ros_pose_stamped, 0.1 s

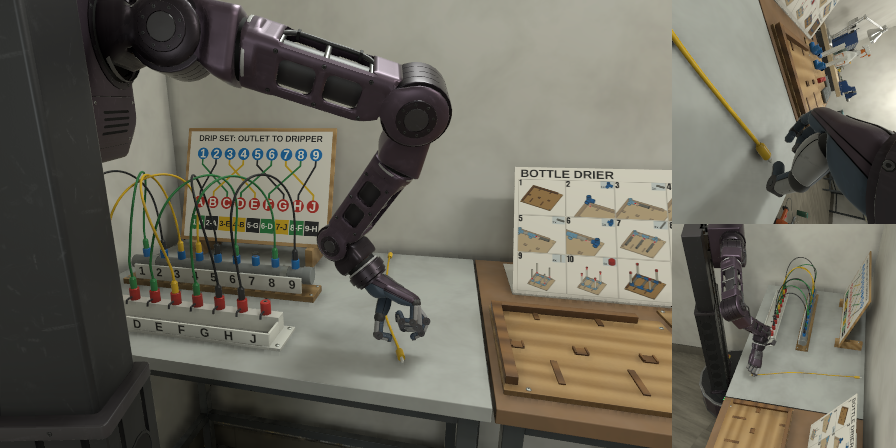R 131 -466 32, -40 -2 -91, 4 -100 0, 18, tips 13 18 90, 14 60 91, 5 37 62, -8 34 55, -18 33 50. Base. Camera -514 -352 420, 96 -1 -27, -1 -100 -1
pose: {position: {x: 0.1314, y: -0.4659, z: 0.0322}, orientation: {x: 0.978, y: 0.018, z: -0.206, w: 0.004}}
gripper: {position: 0.0180}
thumb: {thumb_x: 0.0132, thumb_y: 0.0179, thumb_z: 0.0904}
index: {index_x: 0.0139, index_y: 0.0603, index_z: 0.0910}
middle: {middle_x: 0.0052, middle_y: 0.0366, middle_z: 0.0620}
ring: {ring_x: -0.0081, ring_y: 0.0336, ring_z: 0.0553}
little: {little_x: -0.0175, little_y: 0.0327, little_z: 0.0500}
base: {forward: 0.0000, left: 0.0000, turn_left: 0.000}

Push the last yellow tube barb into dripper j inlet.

pose: {position: {x: 0.1297, y: -0.4660, z: 0.0406}, orientation: {x: 0.978, y: 0.018, z: -0.207, w: 0.004}}
gripper: {position: 0.0147}
thumb: {thumb_x: 0.0143, thumb_y: 0.0198, thumb_z: 0.0909}
index: {index_x: 0.0146, index_y: 0.0573, index_z: 0.0911}
middle: {middle_x: 0.0047, middle_y: 0.0367, middle_z: 0.0628}
ring: {ring_x: -0.0081, ring_y: 0.0337, ring_z: 0.0562}
little: {little_x: -0.0181, little_y: 0.0328, little_z: 0.0505}
base: {forward: 0.0000, left: 0.0001, turn_left: 0.000}
